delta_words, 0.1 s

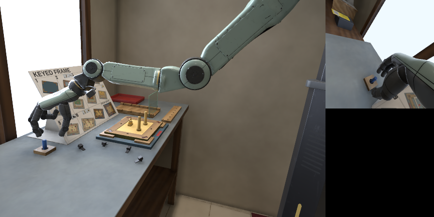R -367 312 697, -14 99 0, -94 -13 -33, 49, tips 20 23 149, 31 92 150, 8 90 150, -14 49 80. Base. Camera 374, 2 28 96, 100 -7 0

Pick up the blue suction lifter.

R left 12 down 2 near 5 tipnear 3 cw 6 tipright 2 close 17t500509500i500490500m500492500r500500500 B500500500
